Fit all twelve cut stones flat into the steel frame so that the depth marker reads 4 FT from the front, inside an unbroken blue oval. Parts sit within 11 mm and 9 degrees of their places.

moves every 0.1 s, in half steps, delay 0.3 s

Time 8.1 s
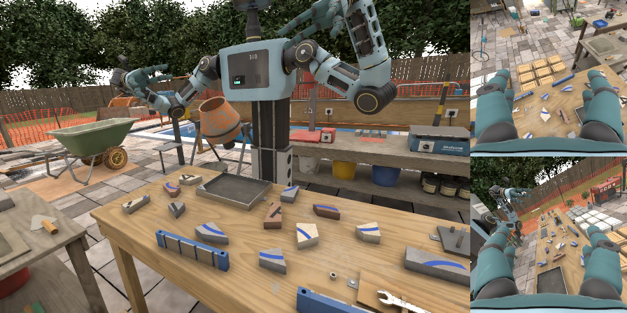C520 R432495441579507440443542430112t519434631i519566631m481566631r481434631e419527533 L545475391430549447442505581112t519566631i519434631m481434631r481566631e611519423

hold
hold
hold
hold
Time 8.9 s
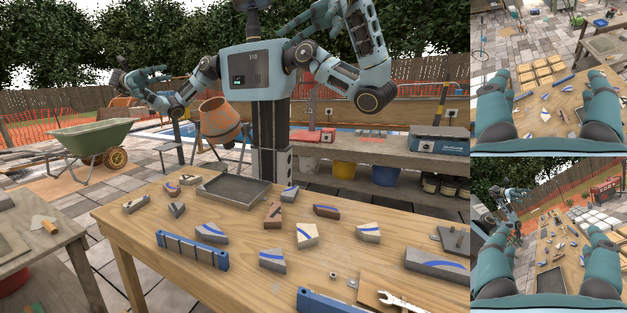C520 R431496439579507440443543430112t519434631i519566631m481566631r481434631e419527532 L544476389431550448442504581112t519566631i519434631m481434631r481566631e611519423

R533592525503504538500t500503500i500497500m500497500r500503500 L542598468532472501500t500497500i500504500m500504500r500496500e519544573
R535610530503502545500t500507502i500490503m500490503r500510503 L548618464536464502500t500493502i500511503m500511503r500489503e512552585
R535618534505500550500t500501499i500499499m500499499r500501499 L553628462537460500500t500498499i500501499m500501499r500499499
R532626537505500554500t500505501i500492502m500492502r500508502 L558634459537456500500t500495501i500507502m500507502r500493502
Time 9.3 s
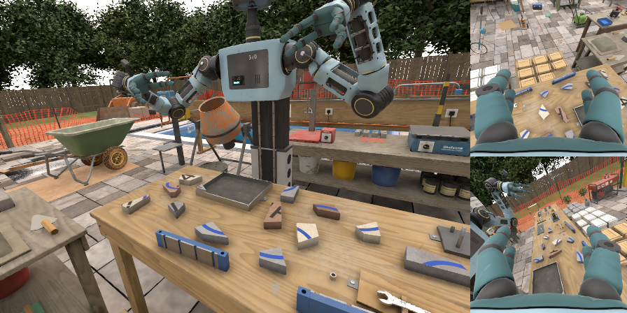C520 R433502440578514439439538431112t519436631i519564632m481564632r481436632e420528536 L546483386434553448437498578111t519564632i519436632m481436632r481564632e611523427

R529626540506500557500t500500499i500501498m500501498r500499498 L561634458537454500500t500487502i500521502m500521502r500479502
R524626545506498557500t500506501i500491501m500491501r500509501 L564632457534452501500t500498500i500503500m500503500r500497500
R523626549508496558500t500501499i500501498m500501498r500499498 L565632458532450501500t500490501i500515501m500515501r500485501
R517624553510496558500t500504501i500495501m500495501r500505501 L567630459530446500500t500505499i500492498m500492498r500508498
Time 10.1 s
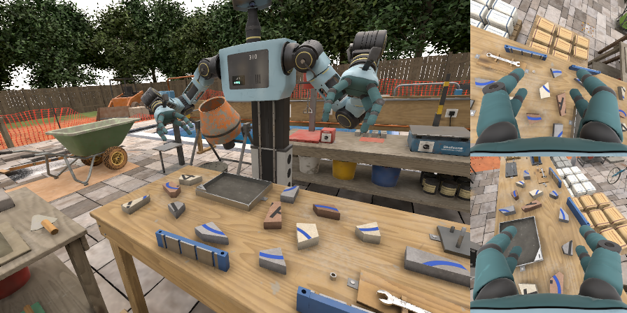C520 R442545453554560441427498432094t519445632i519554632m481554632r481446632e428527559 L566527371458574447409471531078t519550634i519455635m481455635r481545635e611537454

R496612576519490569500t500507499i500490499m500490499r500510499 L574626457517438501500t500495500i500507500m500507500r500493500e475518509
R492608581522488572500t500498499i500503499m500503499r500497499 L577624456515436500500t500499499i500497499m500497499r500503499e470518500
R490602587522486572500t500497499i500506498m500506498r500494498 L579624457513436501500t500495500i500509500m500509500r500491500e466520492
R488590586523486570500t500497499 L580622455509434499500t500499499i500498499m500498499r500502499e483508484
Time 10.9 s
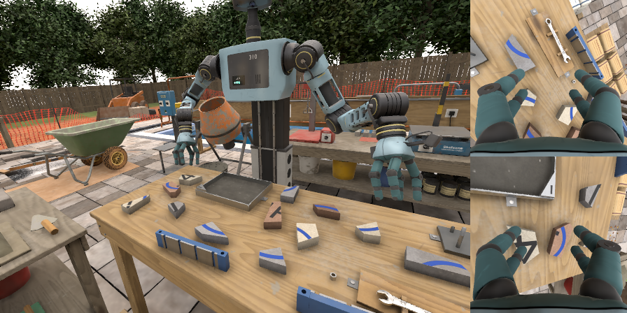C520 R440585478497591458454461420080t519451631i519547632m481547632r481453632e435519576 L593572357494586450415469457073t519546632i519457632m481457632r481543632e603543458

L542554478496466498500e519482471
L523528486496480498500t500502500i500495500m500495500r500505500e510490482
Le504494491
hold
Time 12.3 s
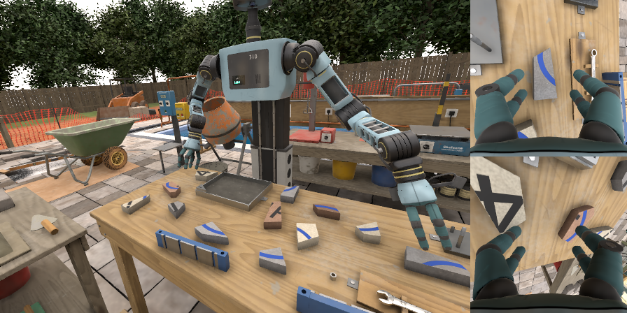C520 R438593488473591467469460414080t519452631i519548631m481548631r481452631e441521579 L609593348517586452441470425073t519545631i519456631m481456631r481544631e609538450

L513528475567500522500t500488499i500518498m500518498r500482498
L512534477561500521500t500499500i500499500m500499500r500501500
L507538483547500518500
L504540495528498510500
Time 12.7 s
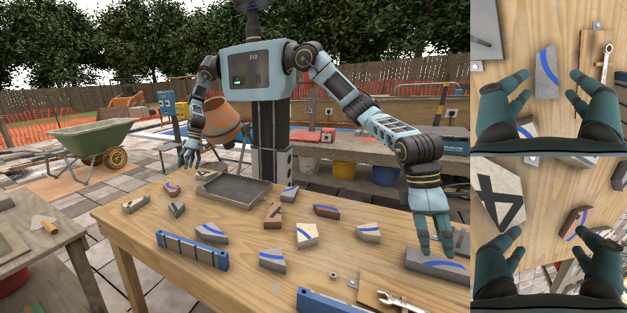C520 R438593488473591467469460414080t519452631i519548631m481548631r481452631e441521579 L609597346510596473443483419060t519539631i519463631m481463631r481537631e611533439

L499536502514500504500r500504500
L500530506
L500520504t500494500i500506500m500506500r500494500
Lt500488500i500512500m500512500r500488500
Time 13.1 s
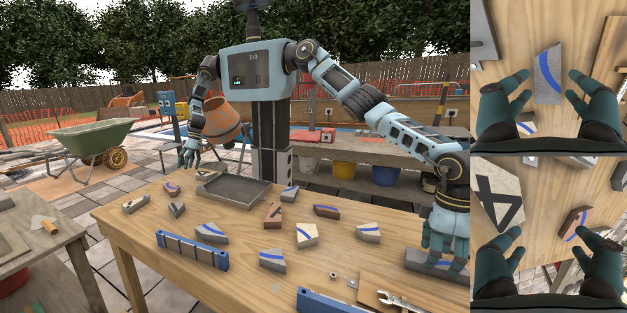C520 R438593488473591468469460414080t519452631i519548631m481548631r481452631e441521579 L611604344500600500444500417058t519538631i519464631m481464631r481536631e598524416

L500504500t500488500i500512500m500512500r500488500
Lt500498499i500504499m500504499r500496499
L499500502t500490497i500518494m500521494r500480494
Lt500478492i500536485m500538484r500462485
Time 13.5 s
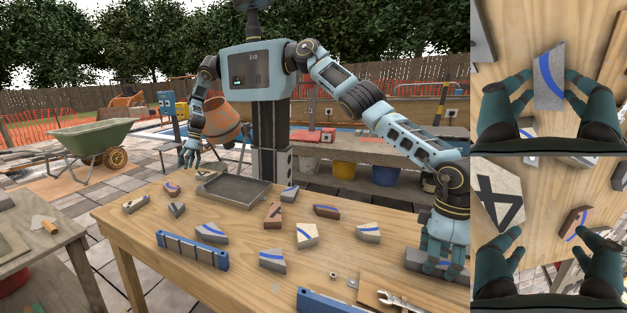C520 R438593488473591467469460414080t519452631i519548631m481548631r481452631e441521579 L611607344500600500444500417044t519530631i519470632m481469632r481532632e593520411

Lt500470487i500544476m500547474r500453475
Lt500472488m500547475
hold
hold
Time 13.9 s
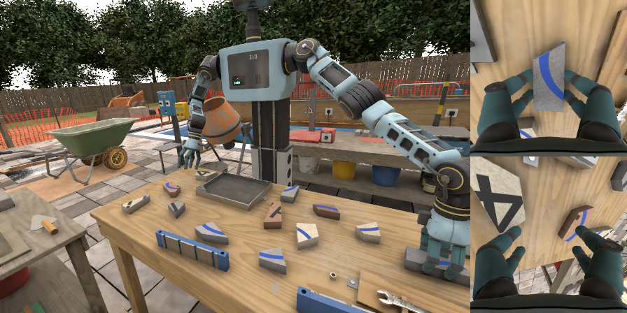C520 R438593488473591468469460414080t519452631i519548631m481548631r481452631e441521579 L611608344500600501444500417038t519527630i519473631m481470631r481530631e592520411

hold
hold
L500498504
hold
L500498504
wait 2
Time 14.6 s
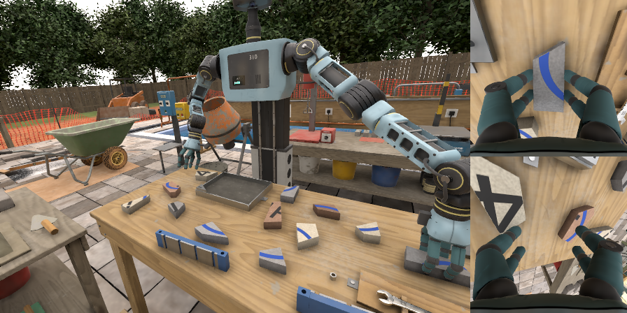C520 R438593488473591468469460414080t519452631i519548631m481548631r481452631e441521579 L611608344500600501444501417037t519527630i519473631m481471631r481530631e592520411

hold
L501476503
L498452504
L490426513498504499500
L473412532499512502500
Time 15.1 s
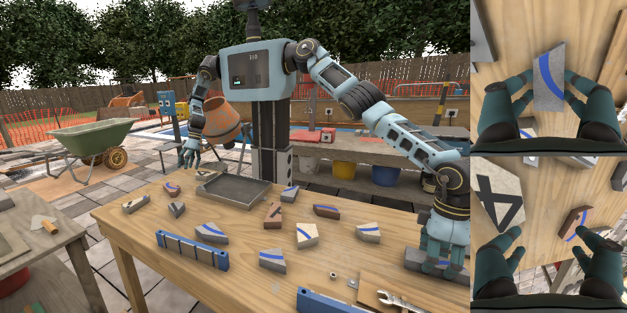C520 R438593488473591468469460414080t519452631i519548631m481548631r481452631e441521579 L611608344500600501444501417037t519527630i519473631m481471631r481530631e593521412

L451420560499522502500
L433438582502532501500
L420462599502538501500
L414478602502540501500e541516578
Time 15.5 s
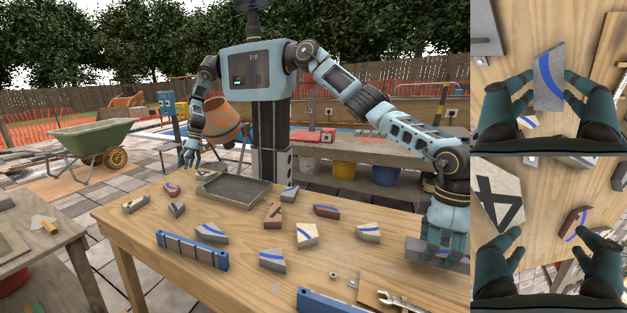C520 R438593488473591468469460414080t519452631i519548631m481548631r481452631e441521579 L609598346501600500442500418037t519527630i519473631m481470631r481530631e603525420

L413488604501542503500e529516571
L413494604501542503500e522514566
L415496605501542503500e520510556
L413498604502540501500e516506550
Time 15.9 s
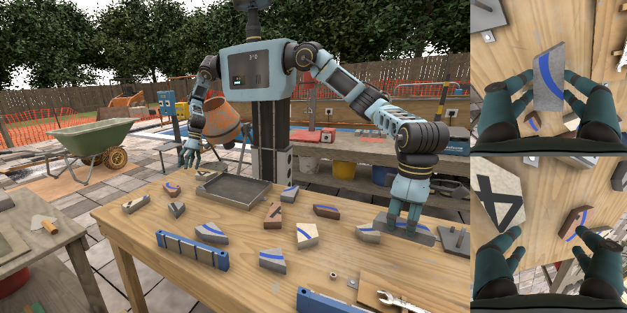C520 R438593488473591468469460414080t519452631i519548631m481548631r481452631e441521579 L597591361501600500427501432037t519527630i519473631m481470631r481530631e614527435

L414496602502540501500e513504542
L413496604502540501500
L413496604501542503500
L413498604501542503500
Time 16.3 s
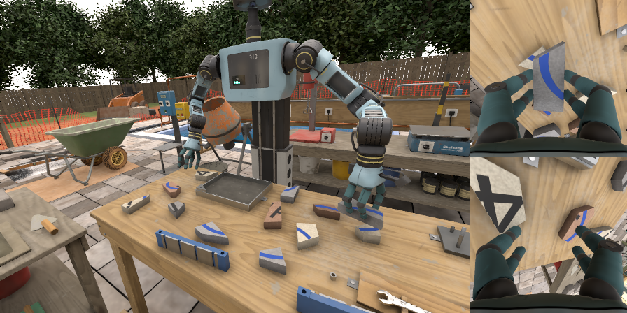C520 R438593488473591468469460414080t519452631i519548631m481548631r481452631e441521579 L582590378501600500412501452037t519527630i519473631m481470631r481530631e617529445

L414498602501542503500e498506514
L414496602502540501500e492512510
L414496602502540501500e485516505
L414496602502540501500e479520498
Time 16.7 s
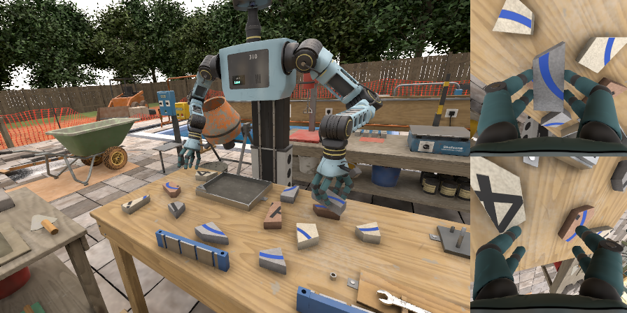C520 R438593488473591468469460414080t519452631i519548631m481548631r481452631e441521579 L567590395501600499403501474037t519527630i519473631m481470631r481530631e619529451

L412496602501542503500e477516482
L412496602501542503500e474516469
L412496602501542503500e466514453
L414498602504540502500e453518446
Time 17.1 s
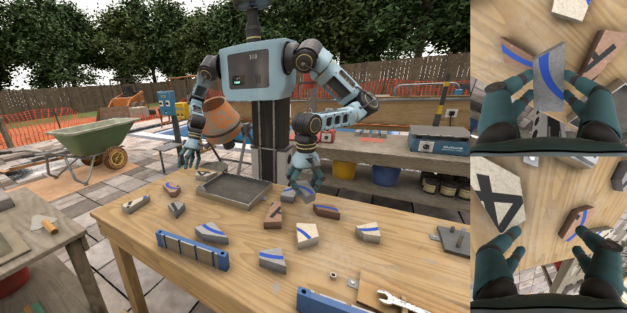C520 R438593488473591468469460414080t519452631i519548631m481548631r481452631e441521579 L552590413501600500400501498037t519527630i519473631m481470631r481530631e617531452

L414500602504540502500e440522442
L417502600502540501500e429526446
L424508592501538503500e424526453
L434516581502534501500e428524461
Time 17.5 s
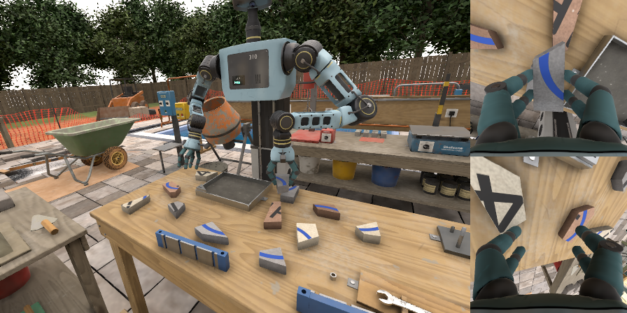C520 R438593488473591468469460414080t519452631i519548631m481548631r481452631e441521579 L537590430501600499403501522037t519527630i519473631m481470631r481530631e611534445

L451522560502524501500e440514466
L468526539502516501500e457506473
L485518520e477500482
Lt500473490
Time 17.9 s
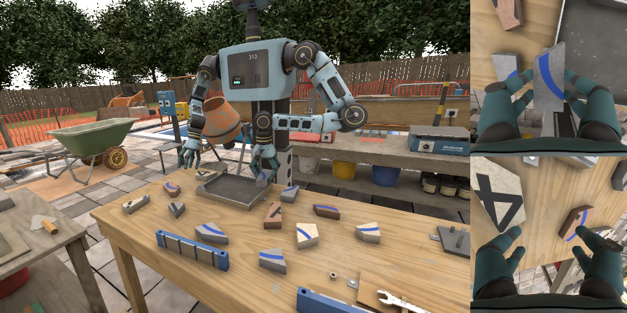C520 R437593488473591467469460414080t519452631i519548631m481548631r481452631e441521579 L524592446501600500410501543037t519527630i519473631m481470631r481530631e599539437

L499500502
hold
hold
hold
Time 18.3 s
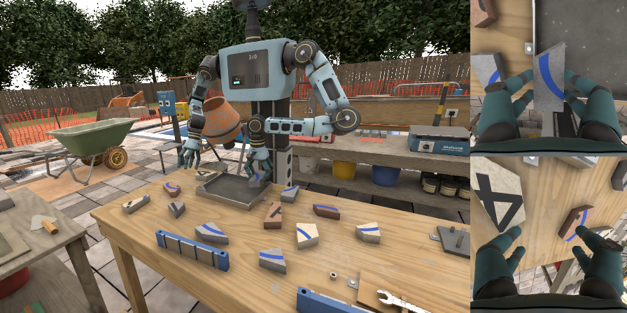C520 R437593488473591467469460414080t519452631i519548631m481548631r481452631e441521579 L519595451501600500413501550037t519527630i519473631m481470631r481530631e593540434

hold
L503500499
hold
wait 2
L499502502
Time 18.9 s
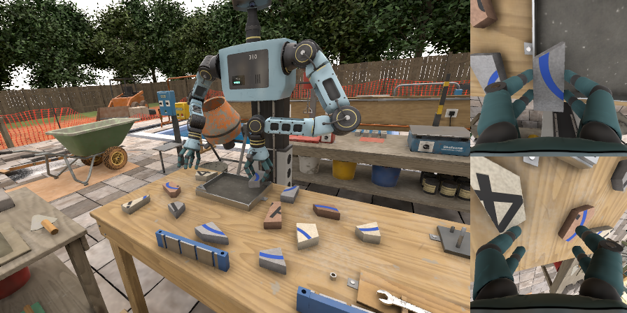C520 R437593488473591467469460414080t519452631i519548631m481548631r481452631e441521579 L519596451501600500413500550037t519527630i519473631m481470631r481530631e593540434

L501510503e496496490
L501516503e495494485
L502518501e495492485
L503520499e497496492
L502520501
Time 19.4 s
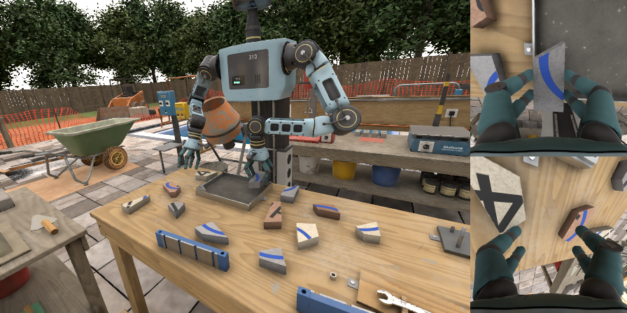C520 R437593488473591467469460414080t519452631i519548631m481548631r481452631e441521579 L519597451501600500413500550037t519527630i519473631m481470631r481530631e593540434

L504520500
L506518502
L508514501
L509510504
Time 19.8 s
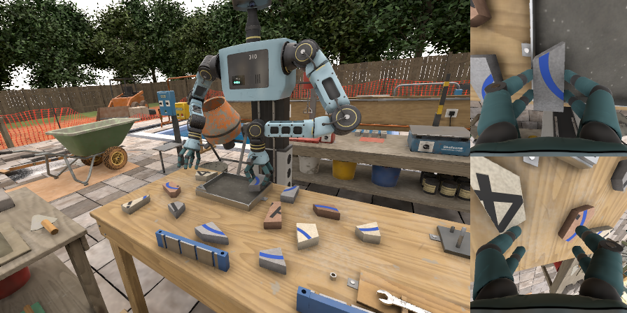C520 R437593488473591467469460414080t519452631i519548631m481548631r481452631e441521579 L519600451501600500413501550037t519527630i519473631m481470631r481530631e593539432

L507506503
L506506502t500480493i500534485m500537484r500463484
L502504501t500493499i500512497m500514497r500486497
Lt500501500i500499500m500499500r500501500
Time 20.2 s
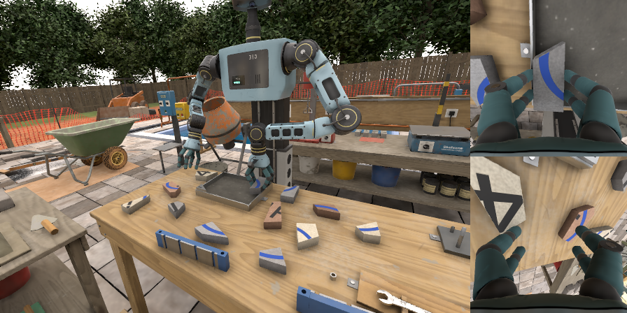C520 R437593488473591467469460414080t519452631i519548631m481548631r481452631e441521579 L520604451501600500413500550037t519527630i519473631m481470631r481530631e593539432

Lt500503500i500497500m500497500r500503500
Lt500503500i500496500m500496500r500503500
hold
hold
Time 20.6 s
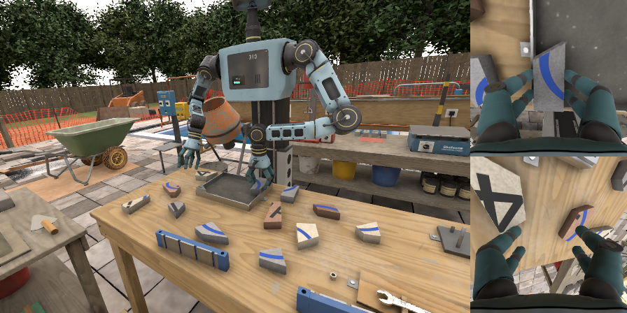C520 R437593488473591467469460414080t519452631i519548631m481548631r481452631e441521579 L521604451501600500413501550040t519528630i519472631m481470631r481532631e594539432

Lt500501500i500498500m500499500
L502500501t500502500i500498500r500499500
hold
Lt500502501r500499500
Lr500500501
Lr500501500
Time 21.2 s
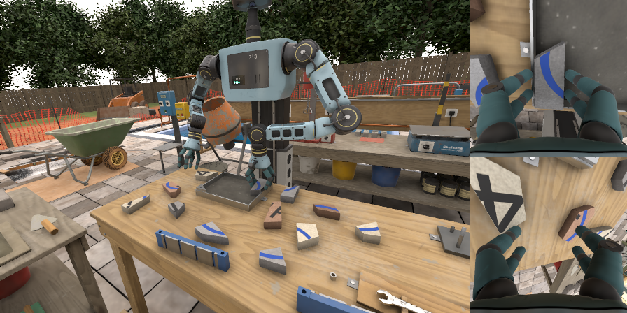C520 R437593488473591467469460414080t519452631i519548631m481548631r481452631e441521579 L521605451501600500413500550048t519532630i519468630m481466631r481534631e594539432

Lr500501500
R506500502 L502496501i500499501
R522500509507498494500 L502474501
R542500518514496487500 L505448498500498500500t500502500i500497500m500498500r500502500
R564500529522494479500 L520422484499482502500
R579500535526492474500 L538412466498462504500t500504500i500496500m500496500r500503500
R574500531523492475500 L563424444498438504500
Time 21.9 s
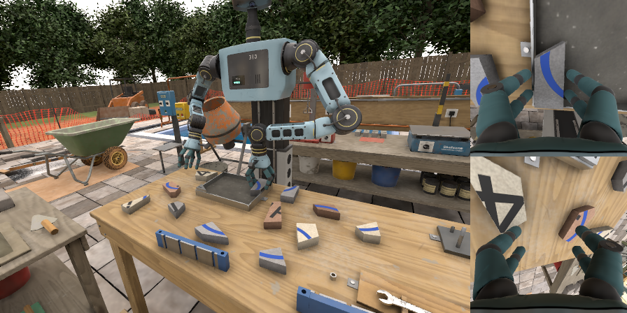C520 R438593489474591468469461414080t519452631i519548631m481548631r481452631e442521579 L521603451501600500413500550051t519534631i519466631m481466631r481535631e594539432

R559500525519494480500 L581444430499418502500t500504500i500496500m500496500r500504500
R535500515 L592468421500408500500
L596482417501404498500t500504500i500496500m500496500r500504500
R506500502503500499500 L596492417499402497500r500503500
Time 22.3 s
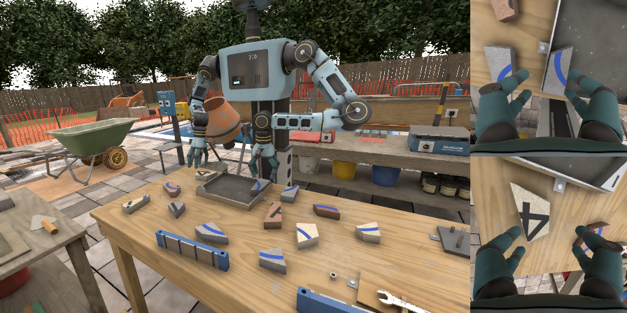C520 R450594494487597480468477408080t519452631i519548631m481548631r481452631e442522578 L526590446499600500406499533058t519537631i519463631m481463631r481537631e601533429

L595496418498402499500i500497500m500497500r500503500
L592500420493404501500
L592502420487406505500r500501500
L589506422475408509500
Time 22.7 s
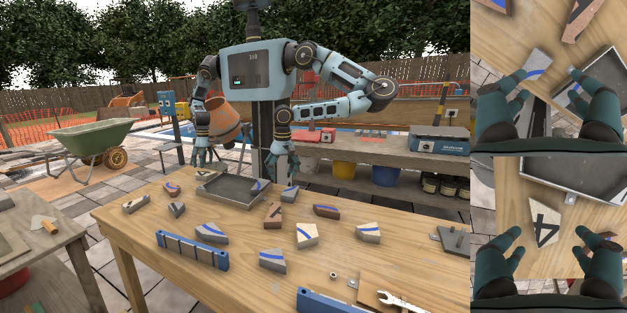C520 R455594496492599485469483407080t519452631i519548631m481548631r481452631e442523577 L542586433499600500403499478066t519541631i519459631m481459631r481541631e617516427

L586510430468414510500
L572518441461426510500
L561524454461438510500
L542534468471456507500
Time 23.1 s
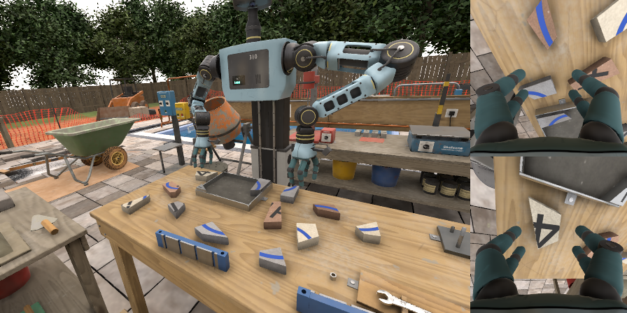C520 R455594496492599485469483406080t519452631i519548631m481548631r481452631e442524577 L558586418498600492430493429068t519542631i519458631m481458631r481542631e624492423

L529536477483470504500
L515528489495484502500
L506514496
hold
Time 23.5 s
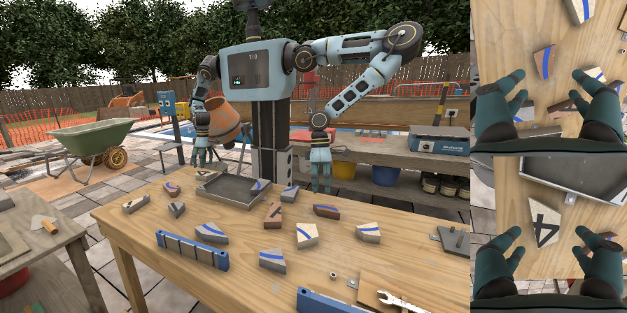C520 R455594496492599485469483407080t519452631i519548631m481548631r481452631e442524577 L569590409500596470463472411068t519542631i519458631m481458631r481542631e624484422

L499500502
hold
L500500500i500501500m500501500
L502508496513500499500t500495500i500508500m500508500r500493500
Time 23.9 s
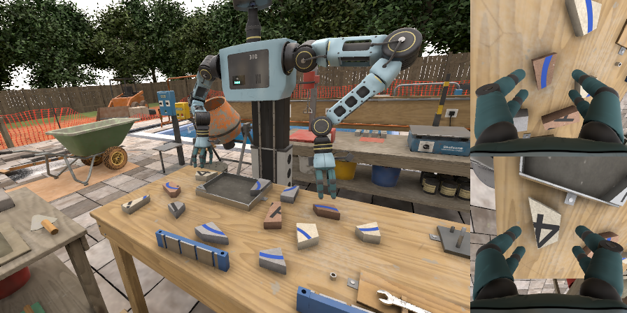C520 R455594496492599485469483407080t519452631i519548631m481548631r481452631e442524577 L571594407501595468470470410068t519542631i519458631m481458631r481542631e624487423

L501516492529500499500i500505500m500505500r500496500
L502526486541500500500t500499500i500501500m500501500r500499500
L500532485545500502500t500492499i500512499m500512499r500488499
L497536486538500503500t500498500i500502500m500502500r500497500
L497536492527500503500t500493499i500509499m500509499r500491499
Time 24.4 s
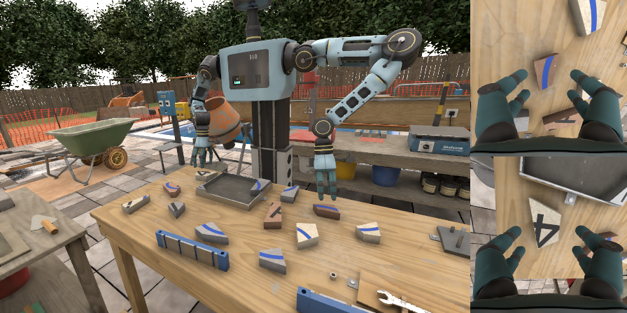C520 R455594496492599485469483407080t519452631i519548631m481548631r481452631e442524577 L571595407501597475470476408060t519539631i519462631m481462631r481539631e624488423

L499538497514500502500t500502500i500497500m500496500r500503500
L499536502
L501530503
L499522502t500493500i500506500m500506500r500493500
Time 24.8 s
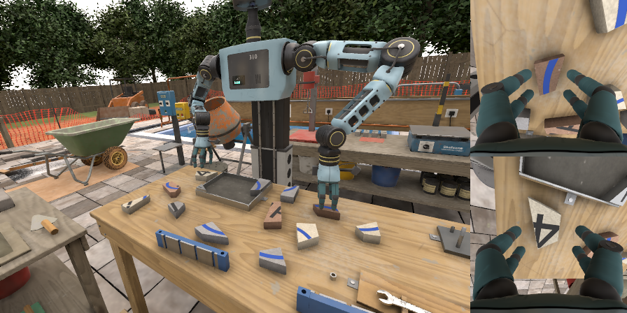C520 R455594496492599485469483407080t519452631i519548631m481548631r481452631e442524577 L571601405500600497470498405050t519534631i519468631m481468631r481533631e624494424

Lt500488500i500512500m500512500r500488500
L499504502t500488500i500512500m500512500r500488500
Lt500498500i500499500m500512500r500489500
Lt500494499i500511498m500507499r500492498
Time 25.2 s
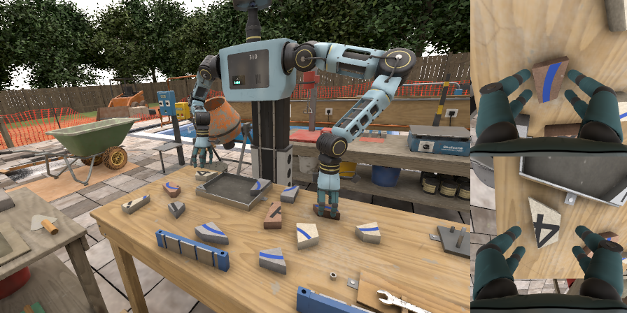C520 R455594496492599485469483407080t519452631i519548631m481548631r481452631e442524577 L571607405500600500470500405052t519534631i519466631m481465631r481534631e624500425

Lt500480494i500530489m500524491r500476490
Lt500469487i500545477m500539478r500461478
Lt500467485i500547473m500542474r500459474
Lm500541475r500460475
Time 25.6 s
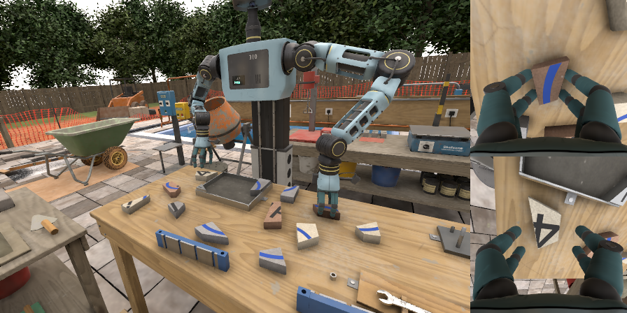C520 R455594496492599485469483407080t519452631i519548631m481548631r481452631e442524577 L571607405500600500470500405042t519529631i519471631m481475631r481523631e624501426

hold
hold
L500476500t500469487
L498452504
L487426516500502500500
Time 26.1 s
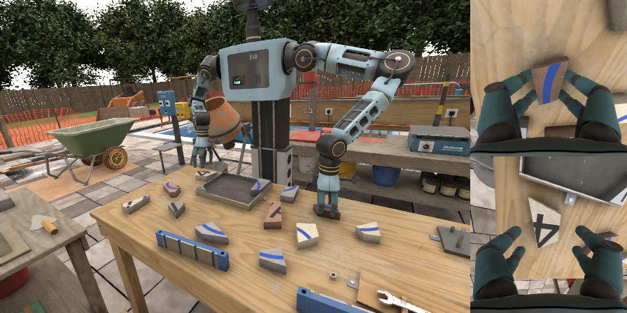C520 R455594496492599485469483407080t519452631i519548631m481548631r481452631e442524577 L571608405500600500470500405039t519527630i519472631m481476631r481521630e624501426

L469416533500506500500
L446426557500510500500
L425446579500514500500
L412470595500518500500
